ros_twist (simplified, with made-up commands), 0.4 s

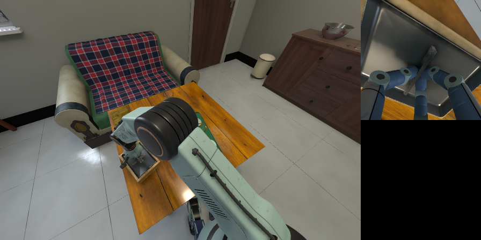R 347 427 737, 0 1 -100, 76 65 0, 2, tips 0 -14 146, 6 3 146, -5 3 146. Base. Camera 53 204 1431, 62 -5 -78, -9 -100 0

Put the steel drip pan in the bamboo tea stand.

twist: {linear: {x: 0.000, y: 0.001, z: -0.049}, angular: {x: 0.00, y: 0.00, z: 0.00}}
gripper: {position: 0.000}
thumb: {thumb_x: 0.000, thumb_y: 0.000, thumb_z: 0.000}
index: {index_x: 0.000, index_y: 0.000, index_z: 0.000}
middle: {middle_x: 0.000, middle_y: 0.000, middle_z: 0.000}
cmd_vel: {linear: {x: 0.000, y: 0.000}, angular: {z: 0.000}}
